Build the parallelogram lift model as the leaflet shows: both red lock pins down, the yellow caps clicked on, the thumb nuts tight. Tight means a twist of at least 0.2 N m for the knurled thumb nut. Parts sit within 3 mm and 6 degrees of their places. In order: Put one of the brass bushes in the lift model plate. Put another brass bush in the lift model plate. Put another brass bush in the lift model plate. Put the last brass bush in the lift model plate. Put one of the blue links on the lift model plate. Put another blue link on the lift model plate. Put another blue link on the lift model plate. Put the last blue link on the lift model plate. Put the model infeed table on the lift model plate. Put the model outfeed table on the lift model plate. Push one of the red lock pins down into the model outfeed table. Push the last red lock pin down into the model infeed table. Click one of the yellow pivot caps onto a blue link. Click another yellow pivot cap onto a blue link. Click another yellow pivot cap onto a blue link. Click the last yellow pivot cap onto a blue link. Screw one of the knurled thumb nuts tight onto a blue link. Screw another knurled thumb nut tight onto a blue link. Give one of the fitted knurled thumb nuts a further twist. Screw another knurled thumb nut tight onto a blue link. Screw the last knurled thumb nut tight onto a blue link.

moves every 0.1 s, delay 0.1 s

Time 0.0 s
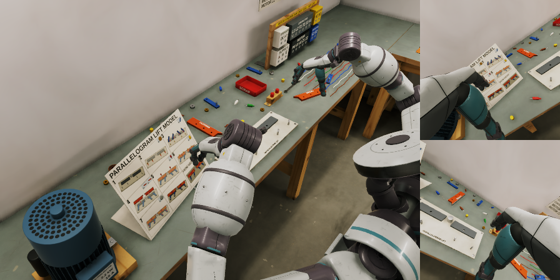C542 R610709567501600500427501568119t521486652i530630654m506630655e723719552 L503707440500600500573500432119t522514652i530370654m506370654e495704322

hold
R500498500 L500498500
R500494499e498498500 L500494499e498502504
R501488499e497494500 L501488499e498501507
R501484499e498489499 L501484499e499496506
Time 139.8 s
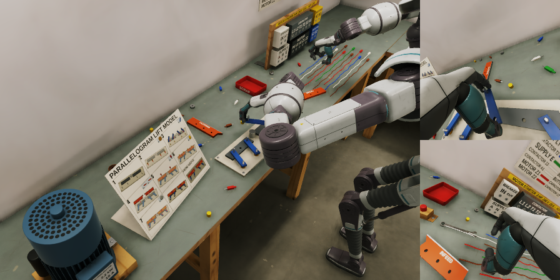C542 R651735671500600501438499578022t524529633i525588636m509554593e779658677 L558750560497600500598503480099t521500653i533380654m509380654e555685444

L528509500
L515510500
L506509500
L502506500
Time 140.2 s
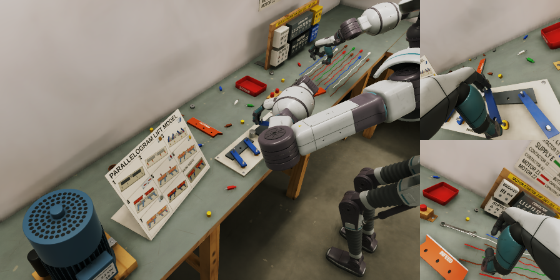C542 R651735672500600501438499578022t524529633i525588636m509554593e779658677 L571754559498600499597502476099t521500653i533380654m509380654e555689446

hold
hold
hold
L500503500
L500506500501500501500
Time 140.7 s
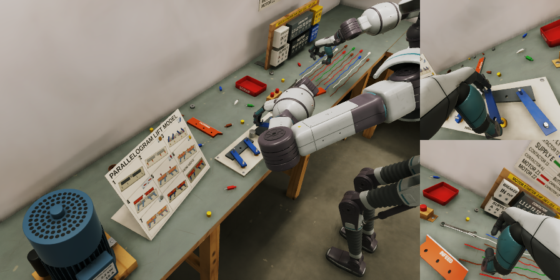C542 R651735672500600501438499578022t524529633i525588636m509554593e779658677 L571755559498600499597501476099t521500653i533380654m509380654e555690447

L500507500
L500506500e500500501
L500507500
L500509500
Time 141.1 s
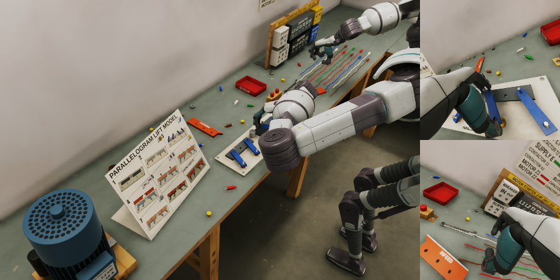C542 R651735671500600501438499578022t524529633i525588636m509554593e779658677 L571758559497600499597502476099t521500653i533380654m509380654e555691446

L500512500
L500512500
L500509500
L500506500t501489501i500506501m500505500
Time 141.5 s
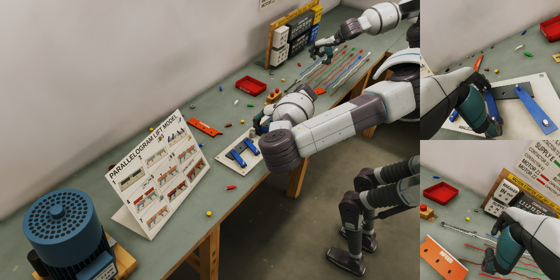C542 R651735671500600501438499579022t524529633i525588636m509554593e779658677 L571763559497600499597502476099t521500653i533380654m509380654e556693447

L500503500t500496500i500502500m500502500
Lt500501500i500499500m500499500
hold
Lt500501500i500499500m500499500
Li500499500m500499500
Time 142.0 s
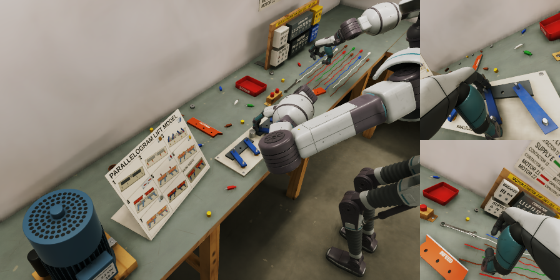C542 R651735672500600501438499579022t524529633i525588636m509554593e779658677 L571764559497600500597503476103t521502653i534379654m509379654e556694447

Lt500502500i500497500m500496500
Lt500508500i500494500m500492500
Lt501510499i500496500m500489500
Lt501507500i500497500m500490500
Lm500493500
Lm500500501
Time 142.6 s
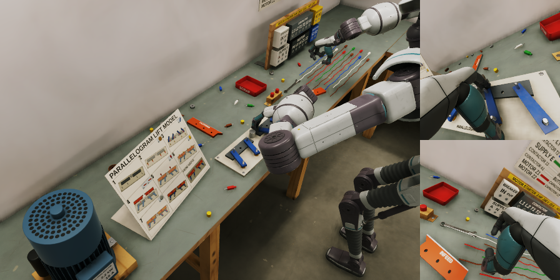C542 R651735671500600501438499578022t524529633i525588636m509554593e779658677 L571764559497600500597503476119t521511652i534373654m509368654e556694447

Lm500503500
Lm500504500
Lm500504500
Lm500502500
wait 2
Rt501497505i500504506m499500505
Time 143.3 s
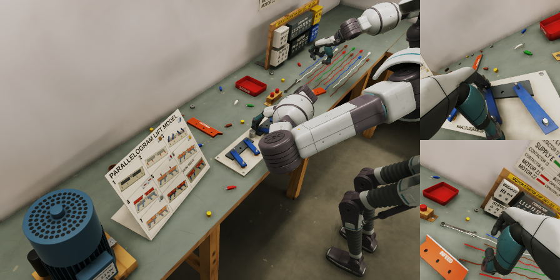C542 R651735672500600501438499578022t524529633i525588636m509554593e779658677 L571764559497600500597503476119t521512652i534372654m509370654e556694447

Rt501486515i501517516m498506526
Rt502473520i504531518m498533551
Rt498466513i507533510m501563553 Lm500501501
Rt497473504i506518503m502567533
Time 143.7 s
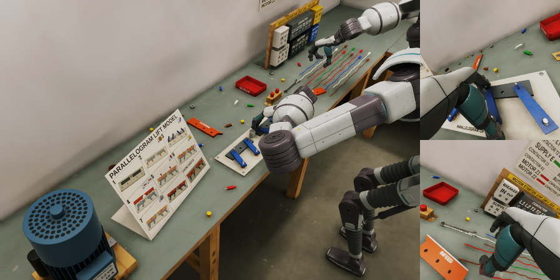C542 R651735672500600501438499578063t525509651i527614654m507570634e779658677 L571764559497600500597503476119t521512652i534372654m509370654e556694447

Ri505509499
Rt498493499i503504499m501521500
Rt499496499
hold
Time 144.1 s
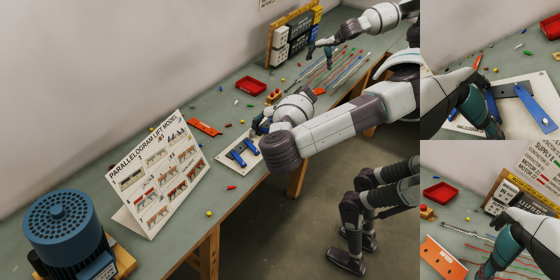C542 R651735671500600501438499578119t522488652i533629654m509628655e779658677 L571764559497600500597503476119t521512652i534372654m509370655e556694447

Rt500499500m500501500
Lm501500500
hold
hold
R498503495500501500500t500503501i500492501m500496500 L500492500t500501500i500499500
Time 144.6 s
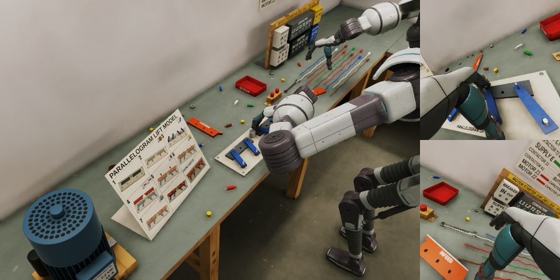C542 R651735671500600501438499578119t522486652i534630653m509631654e779658677 L571764559497600500597503476119t521512652i534372654m509370655e556694447

R495506490500502500500t500507501i500488501m500493500 L500483500m500500499
R493509485500503500500t500510501i500487501m500490500 L499475501m499500500e496487500
R492512482500503500500t500511500i500489500m500489500 L496473501e496486500
R491515478500504499500t500510500i500490500m500489500 L485475505500502500500e496483496
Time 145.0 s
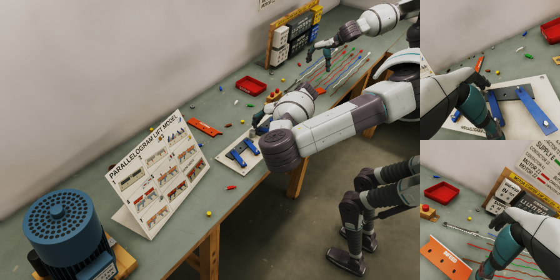C542 R649737668500600501440499580107t522493653i534618654m509624654e774659679 L571758559497600500597503476119t521513652i534372654m509370654e555691446

R490517475500504499500t500510500i500489500m500489500 L472481508500504499500m500501500
R488520473500505500500t500510500i500494500m500489500 L457483513500505499500
R488524472500506500500t500511500i500494500m500489500 L448485515500506499500
R489525474500506500500t500502500i500498500m500499500e457510509 L444486517500506500500e498485496
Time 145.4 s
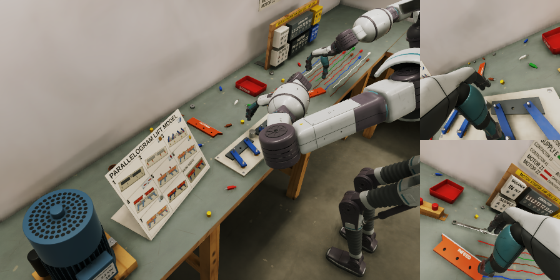C542 R645744658500600501445499584082t522506653i534606654m509610654e761661683 L561749562498600499596502472119t521513652i534372654m509370655e554685444

R490524477500505500500t500505500i500495500m500499500 L443487517501507500500e498486499
R493523482500504500500t500501500i500498500m500498500 L443488518501507500500e497489502
R495522487500503500500t499500500i500499500m500499500 L443488517501507500500e497493505
R497517492t500504500i500498500m500498500 L443488517501507500500e496493508
